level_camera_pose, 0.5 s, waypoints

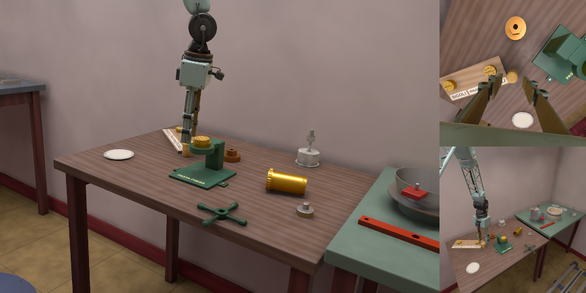R -77 355 1213, -8 100 5, -14 4 -99, 62. Camera 1198, 2 31 95, 100 -7 0
R481589553492600505486504401062

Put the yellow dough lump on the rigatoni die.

R481588554500600500486500401062
